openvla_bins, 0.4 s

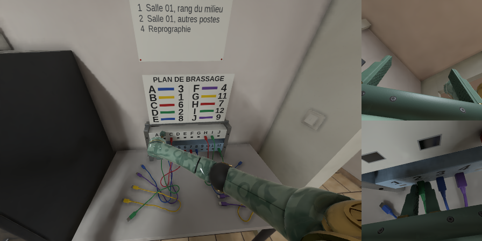R -115 196 730, -5 37 93, 100 -4 6, 13. L -390 182 21, 13 -87 -47, 78 39 -50, 110. Base. Head -25 32. Camera 1467, 0 -85 -53

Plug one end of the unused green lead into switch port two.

128 131 124 128 128 128 1 128 128 128 128 128 128 255 129 128 128 128 128
